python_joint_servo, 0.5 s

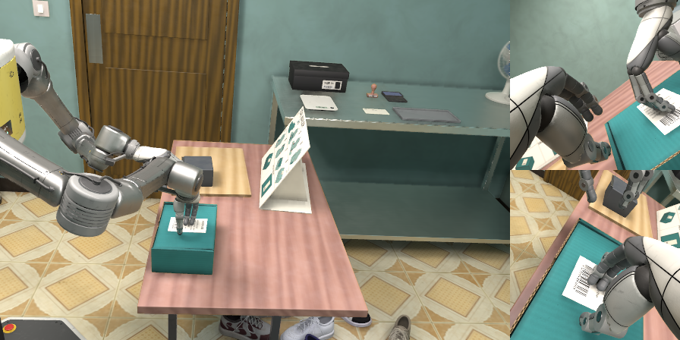R joints 64 40 -77 100 82 -48 -13, 585 -16 102, -8 -7 -99, 12 99 -8, 40, tips 14 23 134, 25 79 136, 7 79 134, -11 79 131. L joints 12 34 -50 128 -26 -66 61, 542 124 167, 50 -8 -86, -85 13 -51, 40, tips 14 -23 134, 25 -79 136, 6 -78 136, -12 -79 131. Torso joints 809. Base. Camera 665 -1244 922, 9 89 -45, 99 -6 8
right.servo_j([1.116, 0.689, -1.352, 1.747, 1.434, -0.840, -0.221])
right.gripper.move(0.040)
right.move_thumb(0.014, 0.023, 0.134)
right.move_index(0.025, 0.079, 0.136)
right.move_middle(0.007, 0.079, 0.134)
right.move_ring(-0.011, 0.079, 0.131)
left.servo_j([0.202, 0.597, -0.881, 2.233, -0.447, -1.158, 1.070])
left.gripper.move(0.040)
left.move_thumb(0.014, -0.023, 0.134)
left.move_index(0.025, -0.079, 0.136)
left.move_middle(0.006, -0.078, 0.136)
left.move_ring(-0.012, -0.079, 0.131)
torso.move(0.809)
base.move(0.000, 0.000, 0.000)

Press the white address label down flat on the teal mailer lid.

right.servo_j([1.103, 0.726, -1.371, 1.877, 1.342, -0.847, -0.092])
right.gripper.move(0.039)
right.move_thumb(0.014, 0.023, 0.135)
right.move_middle(0.007, 0.078, 0.136)
right.move_ring(-0.011, 0.079, 0.132)
left.servo_j([0.224, 0.915, -0.756, 2.308, -0.061, -0.963, 1.018])
left.move_ring(-0.012, -0.079, 0.132)
